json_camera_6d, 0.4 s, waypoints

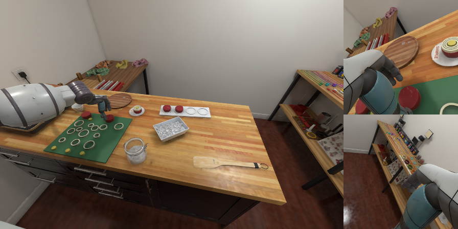R 644 67 253, 0 75 66, 85 -35 40, 119, tips 21 -14 152, 30 130 154, 6 130 155. L -418 -9 848, 0 76 65, 14 65 -75, 67, tips 21 -14 153, 30 -102 154, 6 -101 154. Base. Head 12 41. Camera 1525, 0 -75 -66
{"right": {"position": [0.644, 0.067, 0.253], "rotation": [-0.531, -0.559, 0.637, 0.848, -0.350, 0.399], "gripper": 0.119, "thumb": [0.021, -0.014, 0.152], "index": [0.030, 0.130, 0.154], "middle": [0.006, 0.130, 0.155]}, "left": {"position": [-0.418, -0.009, 0.848], "rotation": [0.990, -0.094, 0.106, 0.142, 0.646, -0.750], "gripper": 0.067, "thumb": [0.021, -0.014, 0.153], "index": [0.030, -0.102, 0.154], "middle": [0.006, -0.101, 0.154]}, "base": [0.000, 0.000, 0.000], "head": [0.202, 0.720]}

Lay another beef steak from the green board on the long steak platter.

{"right": {"position": [0.644, 0.066, 0.254], "rotation": [-0.535, -0.564, 0.629, 0.845, -0.353, 0.402], "gripper": 0.119, "thumb": [0.021, -0.014, 0.152], "index": [0.030, 0.130, 0.154], "middle": [0.006, 0.130, 0.155]}, "left": {"position": [-0.418, -0.009, 0.848], "rotation": [0.990, -0.094, 0.106, 0.142, 0.646, -0.750], "gripper": 0.067, "thumb": [0.022, -0.014, 0.153], "index": [0.030, -0.101, 0.154], "middle": [0.006, -0.101, 0.154]}, "base": [0.000, 0.000, 0.000], "head": [0.202, 0.719]}
